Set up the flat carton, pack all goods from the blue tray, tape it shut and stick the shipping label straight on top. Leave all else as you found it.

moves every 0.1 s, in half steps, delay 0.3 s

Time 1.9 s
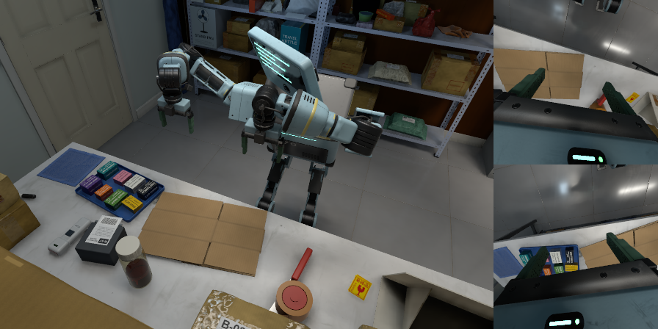C542 R440686505500600501594500465110e441645581 L519675455499600500594501465110e593642441

hold
R500496500 L500496500
R500486500e497492501 L500486500e494506494
R501474503e496482502 L501474503e488504493
R499464502e496470502 L499464502e489494496
R500454500e500462500 L500454500e488484500
R501448498e503456499 L500448500e488480505
R502454501e502460501 L500454500497500501500e491478504
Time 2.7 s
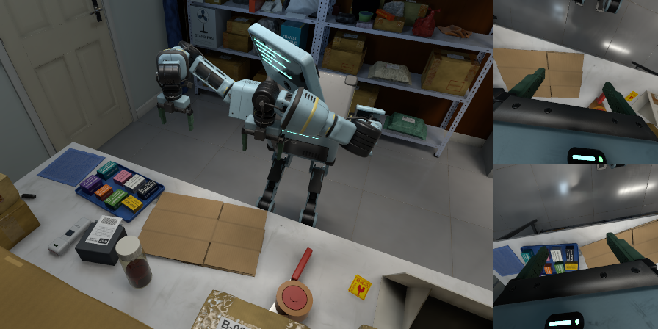C542 R440681506500600501594500465110e440643581 L519671455499600500594501465110e591642440

R500458500499500502500e501462503 L500458500e494474503
R500460500e501460503 L500460500e495472504
R500458500e502458501 L500458500e495470504
R500460500e502460501 L500460500e495470504
R500460500e502460501 L500460500e494470506
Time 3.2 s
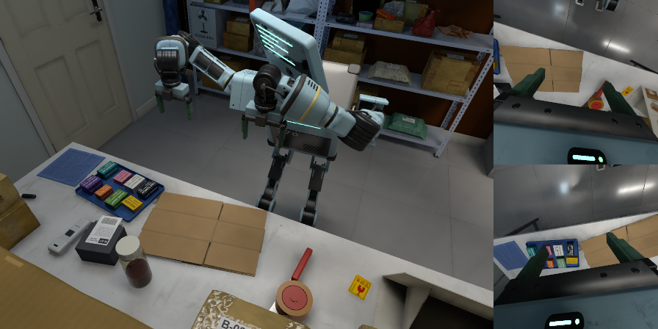C542 R440669506500600500594500465110e441632581 L519658455499600499594501465110e589637441

R500462500e502460501 L500462500e495470504
R500460500e501460503 L499460502e497466505
R500458500498500499500e501458503 L500460500e499462506
R500456500e502456501 L500458500e500458507
R500458500e502454501 L502458501e502458508
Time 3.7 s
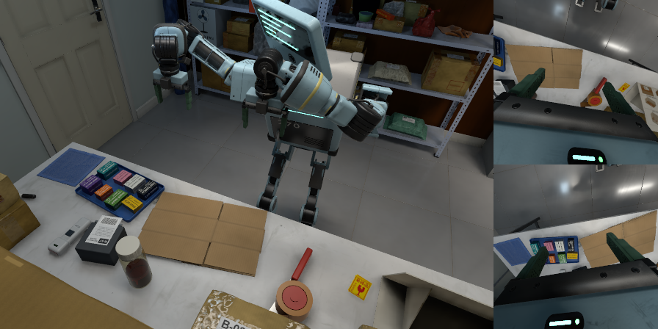C542 R440658506499600500594501465110e441621581 L519647455499600499594501465110e588629442

R500458500e502454501 L500458500e502458508
R500460500e501452498 L500458500e501458510
R498464499e500454500 L500464500e502462508
R499474497502500501500e498458499 L499476497e504468505
R499488497503500499500e498474496 L500492496503500499500e503482502
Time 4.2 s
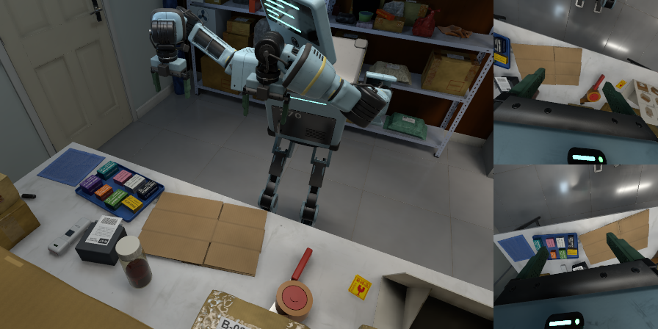C542 R440646506500600499594500465110e442609582 L519635456499600499594501465110e588618444

R499500497 L499500497e500496500
hold
L499496502
hold
hold
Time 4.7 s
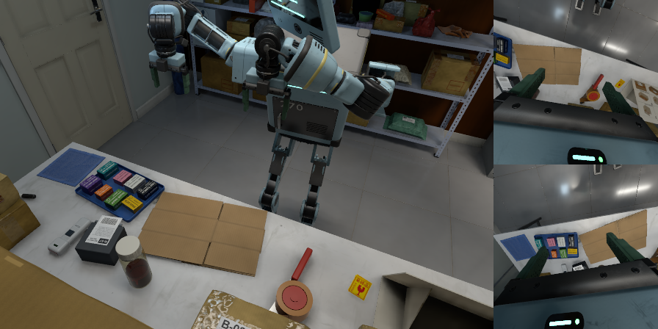C542 R440642505500600501594500465110e441600581 L519632455500600500594501465110e588612445

E505500
E524500
E553501
E587502
E617503
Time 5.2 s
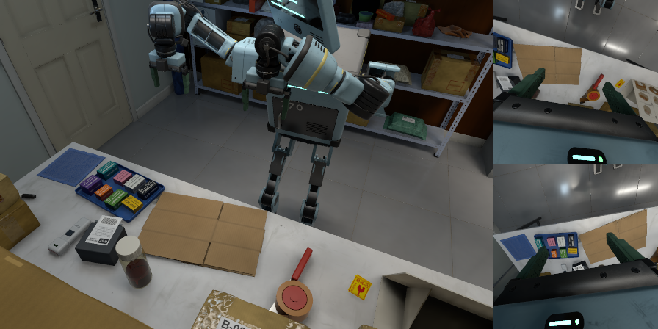C542 R440642505500600501594500465110e441601581 L519632455499600500594501465110e588612445

E639503
E651503
E653503
E644503
E624502
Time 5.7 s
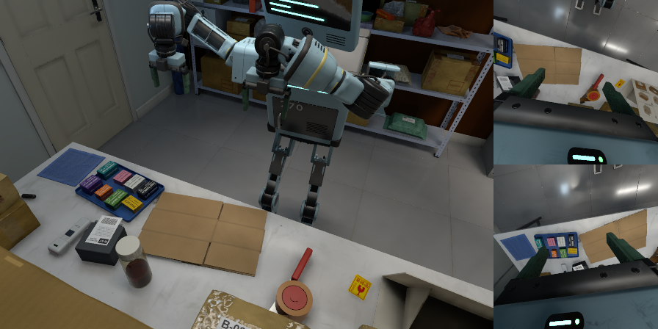C542 R440642505500600501594500465110e441601581 L519631455499600500594501465110e588612445

E594502
E559501
hold
hold
hold
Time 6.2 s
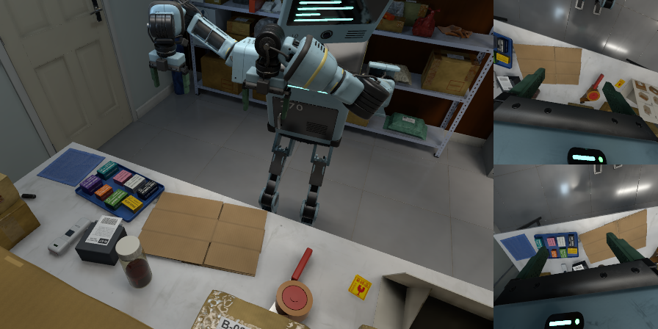C542 R440642505500600501594500465110e441601581 L519631455499600500594501465110e588611445

hold
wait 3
B500498501
B499495502
B497491504
B496486507
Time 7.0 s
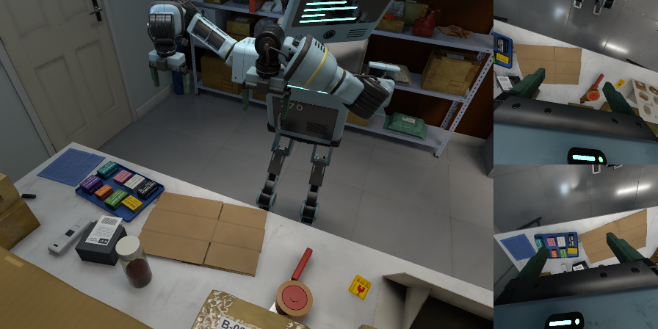C542 R440642505500600501594500465110e441601581 L519631455499600500594501465110e588611445

B496482509
B495478510
B494475512
B493472514
B492469515
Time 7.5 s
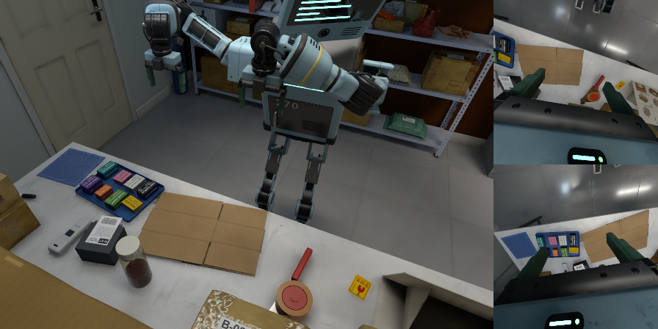C542 R435642506500600501594500467110e436600582 L516631458499600500594501467110e585611449

B492466516
B492464517
B491463518
B491462518
B491462519
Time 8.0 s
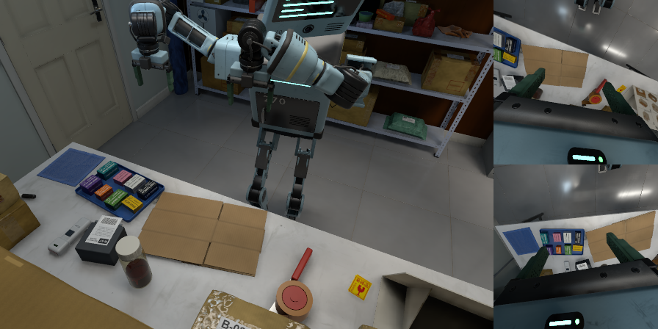C542 R424642508500600501596500472110e421600584 L507631464499600500596501472110e577611458

B491462519
B491462518
B491462518
B491464517
B492466516
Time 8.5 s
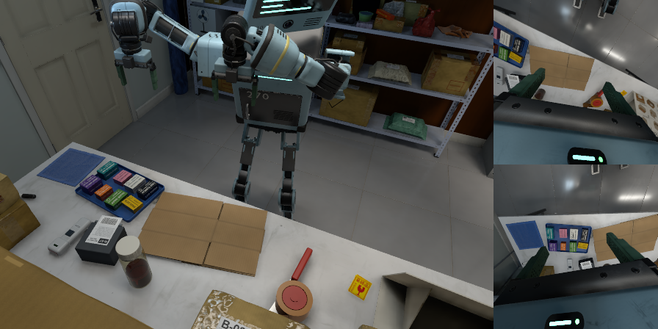C542 R409642509500600501598500479110e401600584 L495631471499600500598501479110e566611470

B492468515
B493471514
B494474513
B495478511
B495481509
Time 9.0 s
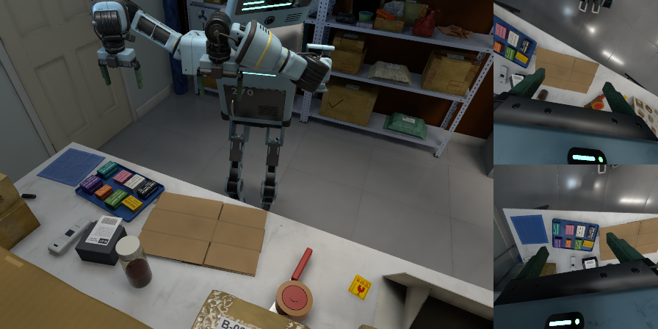C542 R396642509500600501599500485110e383600584 L484631477499600500599501485110e554611481

B496485507
B497489505
B498494503
hold
hold
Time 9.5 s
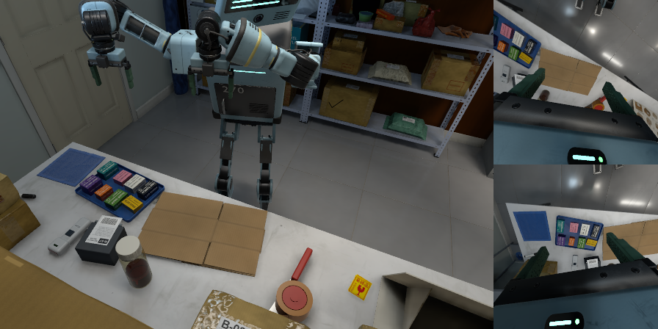C542 R388642509500600501599500488110e372600583 L477631480499600500599501488110e547611487

hold
hold
hold
E497501
E479511
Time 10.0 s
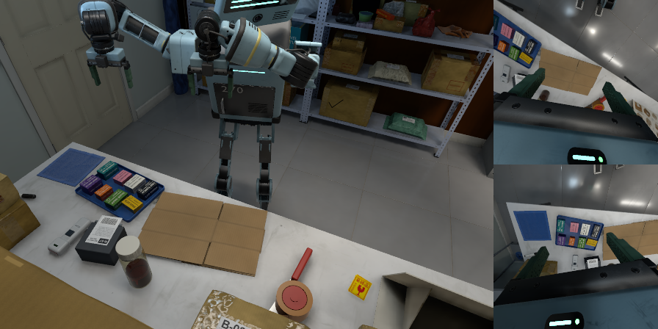C542 R388642509500600501599500489110e370601583 L477631480499600500599501489110e546611487

E449527
E415546
E388560
E376567
E380565
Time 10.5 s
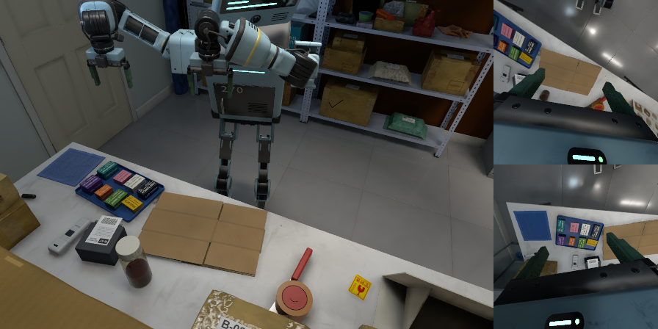C542 R388642509500600501599500489110e370600583 L477631480499600500599501489110e546611487

E403553
E438533
hold
hold
hold
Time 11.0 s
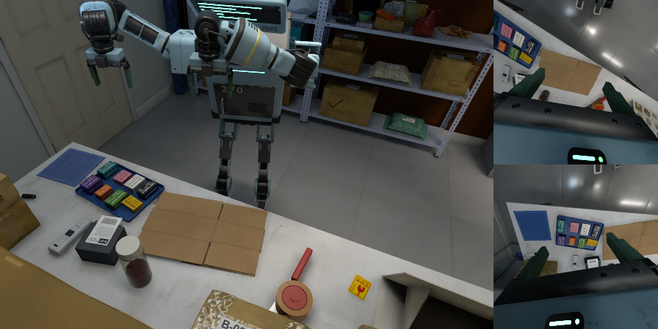C542 R388642509500600501599500489110e370600583 L477631480499600500599501489110e546611487

hold
hold
hold
L500500500500500500489
hold
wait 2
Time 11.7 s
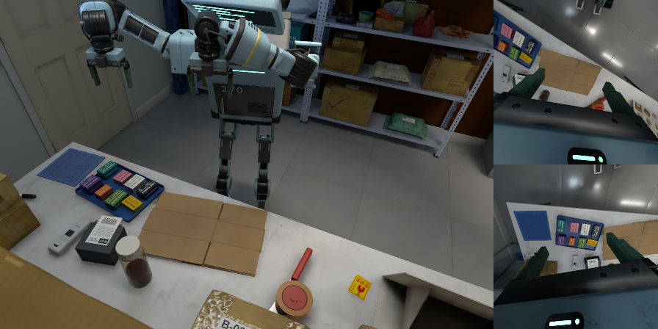C542 R388642509500600501599500489110e370600583 L477631480499600500599501489106e546611487

L500500500500500500481
hold
hold
hold
L500500500500500500482
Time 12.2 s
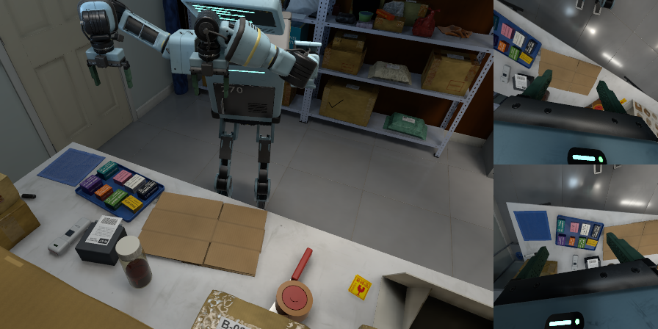C542 R388642509500600501599500489110e370600583 L477631480499600500599501489080e546611487

hold
hold
hold
L500500500500500500481
hold
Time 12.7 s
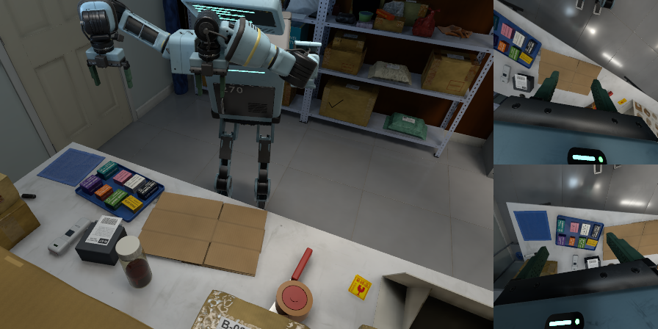C542 R388642509500600501599500489110e370600583 L477631480499600500599501489062e546611487

hold
hold
L500500500500500500493
hold
hold
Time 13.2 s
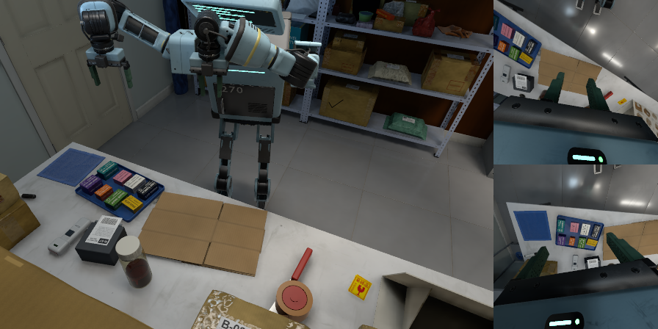C542 R388642509500600501599500489110e370600583 L477631480499600500599501489043e546611487

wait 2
L501502496498502501500
L503508489496504501500
L506516477496506501500
L509522468494508500500
L513526461490512501500
L517532453487516500500
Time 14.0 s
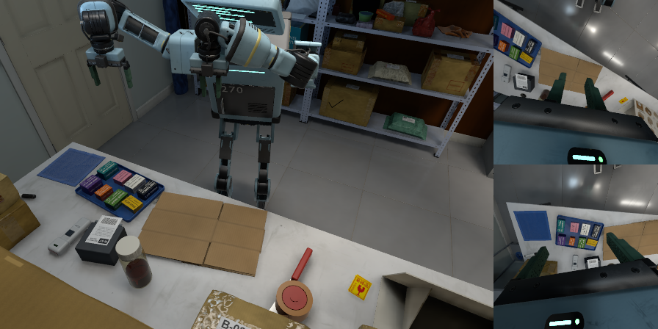C542 R388642509500600501599500489110e370600583 L477632479499600499599501487036e547612487

L521540444485518500500
L525546436483522499500
L529552431480526496500
L534556427479530494500
L540562425476534490500
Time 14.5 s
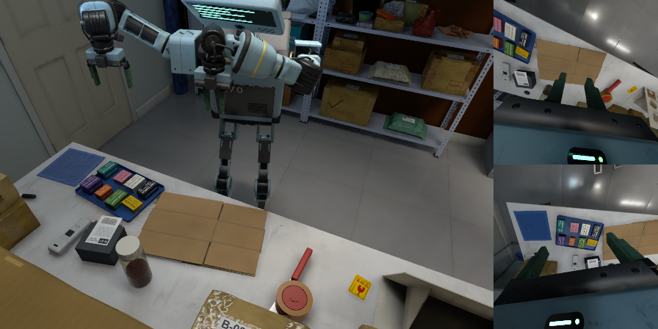C542 R388642509500600501599500489110e370601583 L481640468498599489597499475036e552617484

L548566425475536487500e550544487
L553570426476540482500e551548489
L557574426475544478500e554548492
L561578432475546474500e560550497
L563578439476548470500e556550500
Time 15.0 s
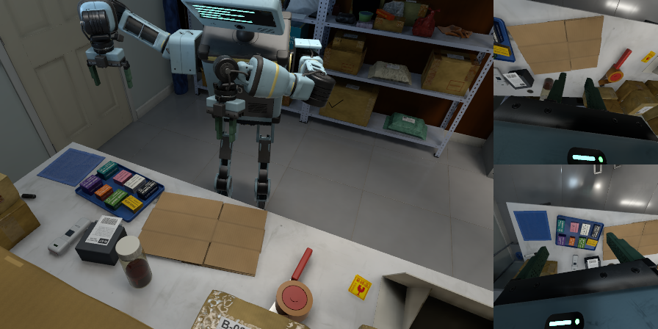C542 R388642509500600501599500489110e370601583 L492657446500595468583482448036e566629480

L567582444476552463500e559552503
L567582453478556461500e563552508
L567584465479558458500e564552512
L566580476480558456500e563550516
L562582485483558451500e561550521
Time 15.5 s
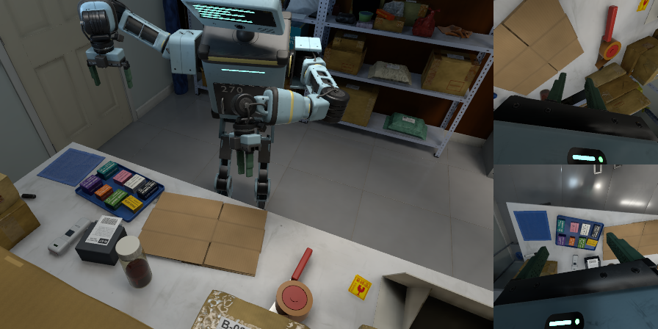C542 R388642509500600501599500489110e370601583 L507676430504585448549453427036e579640479

L559578495483560451500e558546524
L557574502485558450500e561544530
L556568506485556450500e560542532
L553558509483554451500e558536535
L551556516483552451500e557534537
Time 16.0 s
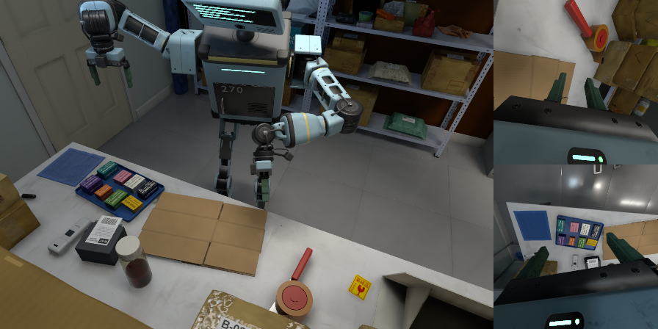C542 R388642509500600500599500489110e370600583 L524698424505572431482433428036e596653484

L544548522485550450500e553530538
L540546528486548452500e547526538
L535542531487546456500e545520539
L529538535488542460500e543516537
L526532536488538462500e536514535
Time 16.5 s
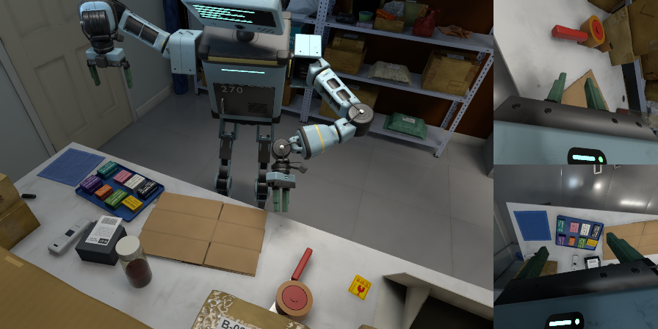C542 R388642509500600501599500489110e370601583 L538714427499560420425447462036e611663494

L522528533490534466500e533512532
L523520527489528470500e528508529
L520516523489524472500e525508526
L516510518491520478500e521504523
L513510515493516483500e516504518
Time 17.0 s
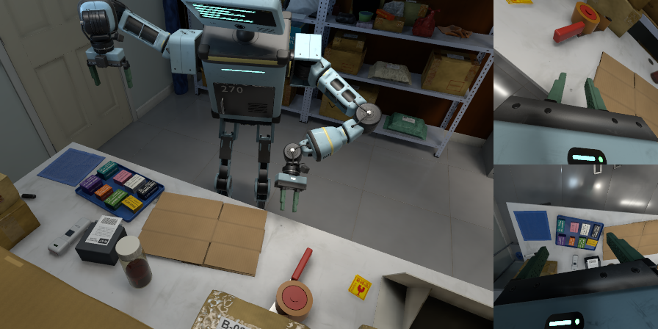C542 R388642509500600501599500489110e370600583 L546724436489553416402478499036e621667503

L509506510494512487500e512500513
L504504507498508492500e507500508
L503502503499504496500
hold
L500500500
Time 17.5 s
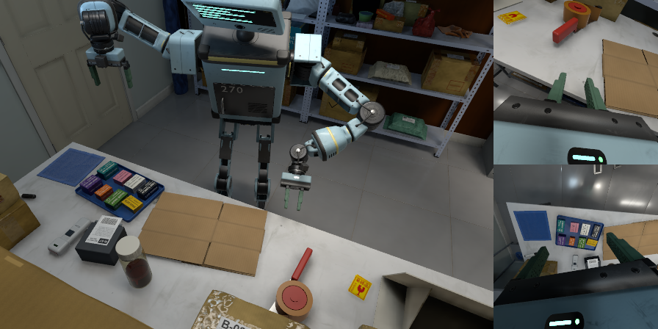C542 R388642509500600501599500489110e370600583 L550727440484549414402498518036e626668509

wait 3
R497500497498500501500
R493502492494500502500
R492504486492500502500
R488504483489500503500e499502504
R482504476485500505500e500504508
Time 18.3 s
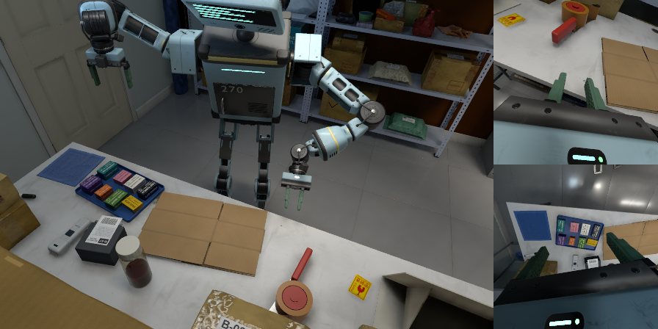C542 R387642509500600500599500489110e370600583 L551727441483548414402500519036e627668509

R479502473483500505500e498506509
R476502468479500506500e497508509
R472500462475500508500e495508512
R469502459473498508500e495512512
R464498457472496511500e495514512
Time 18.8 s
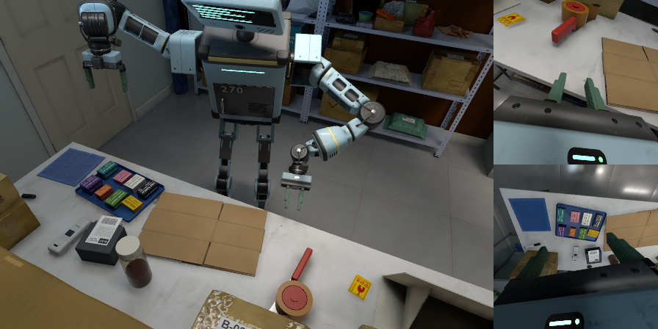C542 R384643504496599489599502489110e370602585 L551727441483549414402500520036e627668509

R460492451469496514500e495514512
R460488449467494514500e495514512
R459484448463492517500e494516514
R459480448462490518500e494520514
R462472449460488520500e494520514
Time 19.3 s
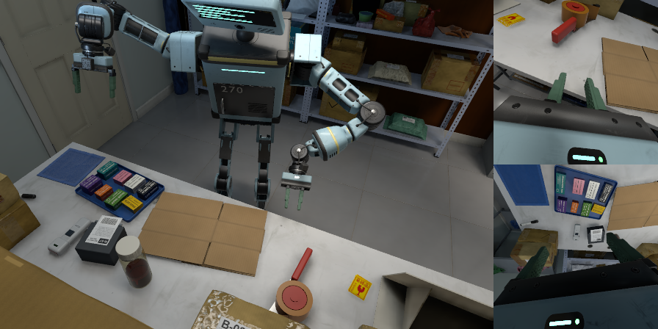C542 R375643492489593464599508490110e369605587 L551727441483548414402500519036e627668509

R464468448461488524500e493522512
R468462449460486527500e493520512
R473460452458482527500e493522512
R478452456459478529500e493524512
R488452460460476533500e493526511
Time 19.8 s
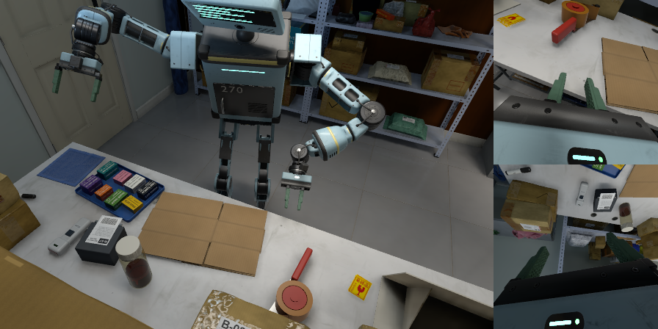C542 R364636478479572433597523494110e367610591 L550727441483548414402500520036e627668509

R500450465458476534500e492528509
R512454469458474534500e492530507
R519466471460472533500e490536503
R525482474463472530500e489542497
R529492472468472526500
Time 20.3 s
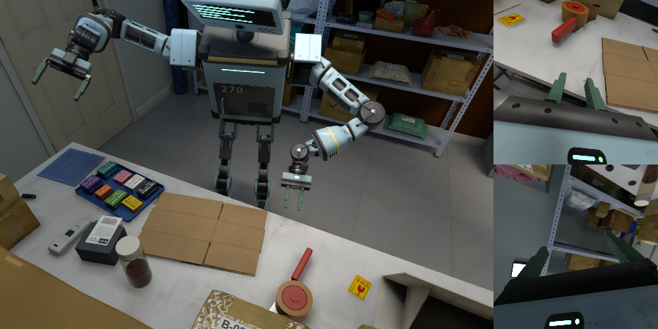C542 R360624467481535408588548500110e365616593 L551727441483548414402500519036e627668509

R533502469472472525500
R536514466474472525500
R544522466476470526500
R557532468481466529500
R569544471486464529500e492544454 Le500498500
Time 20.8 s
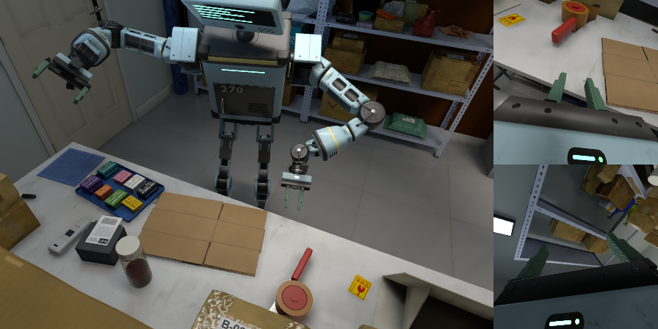C542 R367620459502501400572570502110e362627591 L551727441483548414402500519036e627668509

R577556471488462529500
R586562468489460533500
R581580465495464533500
R576584467499466532500
R578590468502464533500
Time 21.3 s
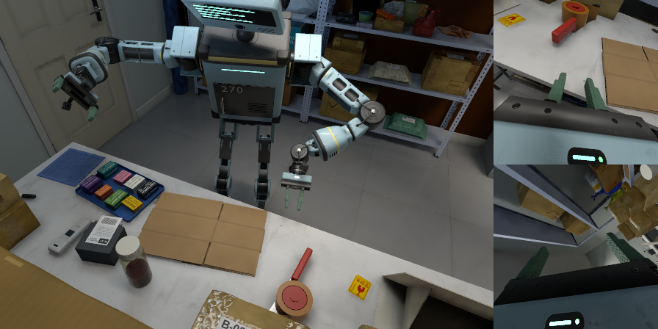C542 R382629451534488407550586508110e360640579 L551727441483548414402500519036e627668509

R581596471505464536500
R580602476507466538500
R578606481507466538500
R573608486510466539500
R566608491512468540500
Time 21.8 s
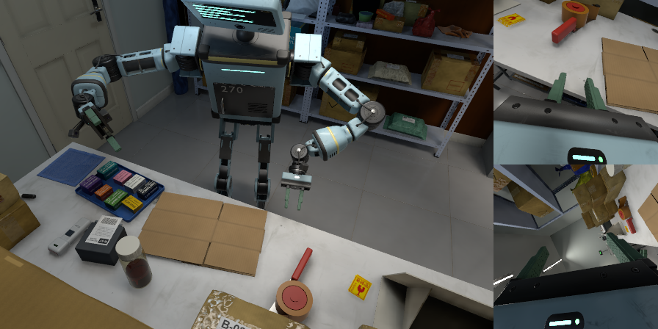C542 R404652443565503424517597519110e362651561 L551727441483548414402500519036e627668509

R557604493514470540500
R548602498515470542500
R538596501515472542500e531510443
R530590501515474542500e532510447
R521586502515476542500e533506448
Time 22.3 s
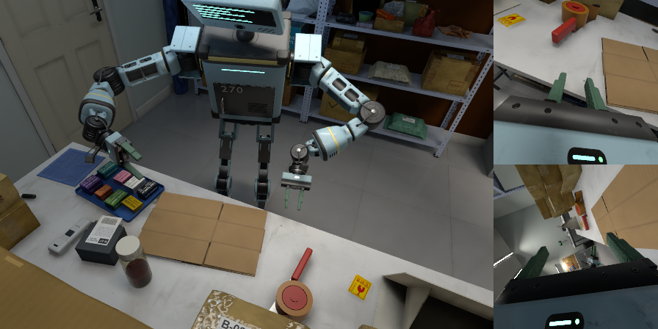C542 R424684439578539452471592528110e370657540 L551727441483548414402500519036e627668509

R513574500512480540500e532502453
R507566502512482538500e531500457
R501558502511484536500e530498460
R494552500511486536500e529496464
R491542498508488535500e528496467
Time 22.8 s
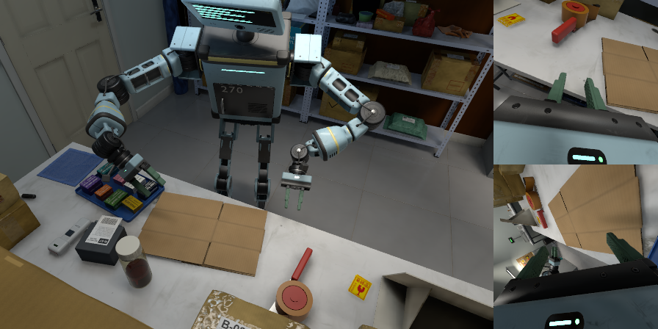C542 R430707440566571475434570527110e378658527 L551727441483548414402500519036e627668509

R489532499507488531500
R487530500509490529500
R486522496506494525500
R489516497504494522500
R489512497503496518500
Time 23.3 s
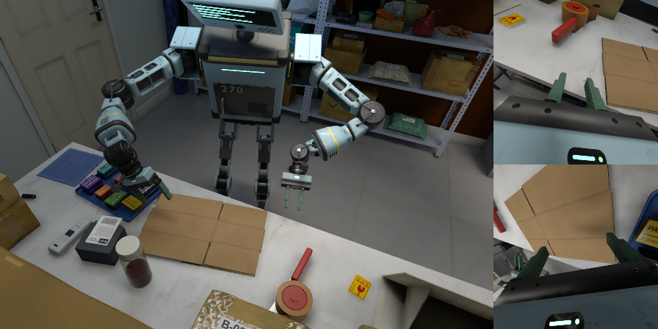C542 R429718440545589489414546522110e384658520 L551727441483548414402500519036e627668509

R491508497503496516500e513502488
R491508498503496511500
R496506499502498508500
hold
hold
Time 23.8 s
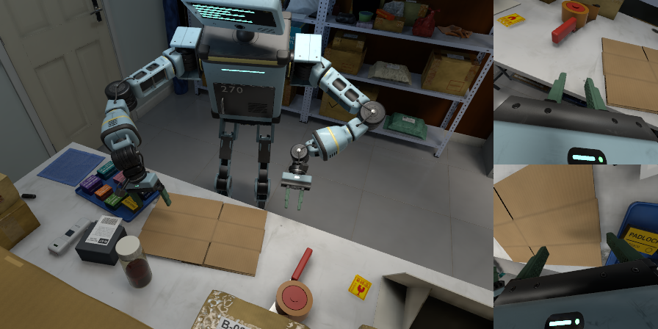C542 R426722439527596494406528519110e389656515 L550727441483548414402500519036e627668509

R502536501 L498520499
R505568503500502500500 L493538496
R507576504 L493546496
R506560500 L493536496
R502544501 L498532501
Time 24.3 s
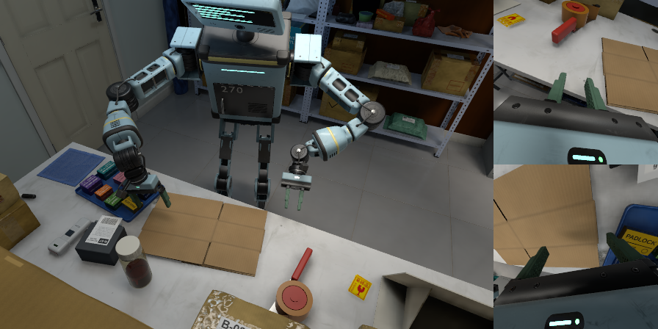C542 R425725439524597495405524519110e390658514 L550728441483548414402500519036e626669509

R502528501 L498526501
R502514499 L499516502
hold
R500506500
L499500498
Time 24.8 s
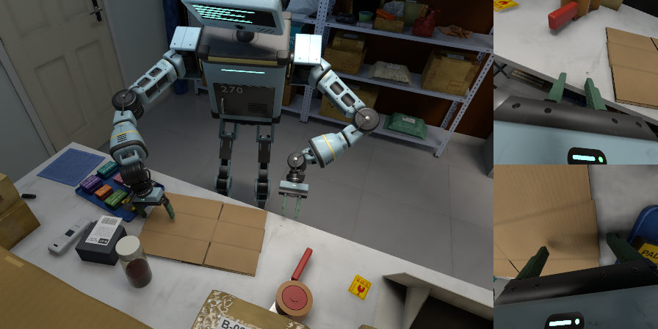C542 R426740440524597495405524520109e393665514 L549738440483548414402500519036e623674508

hold
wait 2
L501500496
hold
L499498498
hold
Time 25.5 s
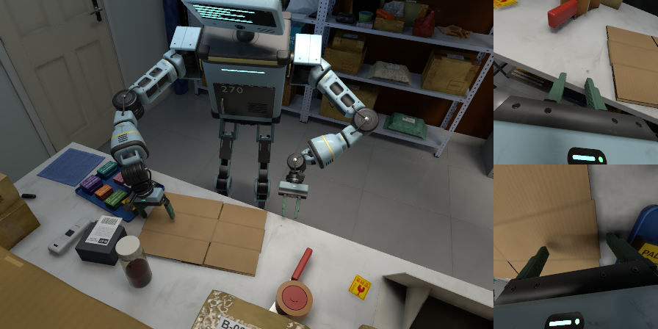C542 R426740440523597496405523520109e394665513 L549739440483548414402500519036e623675508

hold
L500506500
L500510500
hold
hold
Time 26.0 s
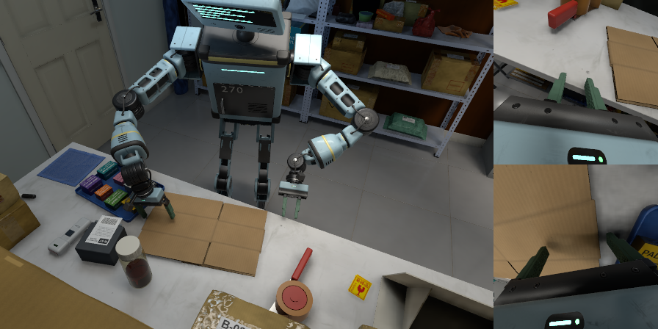C542 R426740440523597496405523520109e394665513 L549739440483548414402500519036e623675508

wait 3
L498502501
hold
hold
R502500499 L500500500
R508498498 L500498500
R520498496 L500496500
R533498492
R539498492
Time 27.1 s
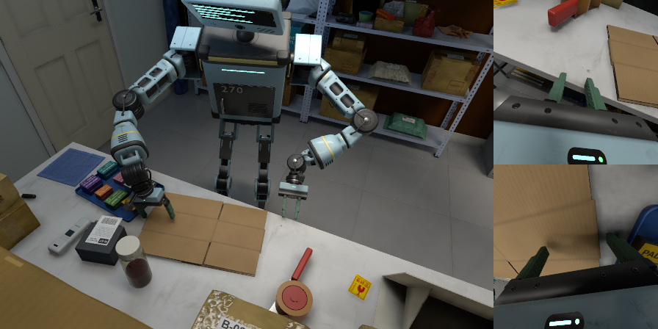C542 R426740440523597496405523520110e394665513 L549740440483548414402500519036e622675509

R539498492
R538498493
R534500496
R519498515
R501496539
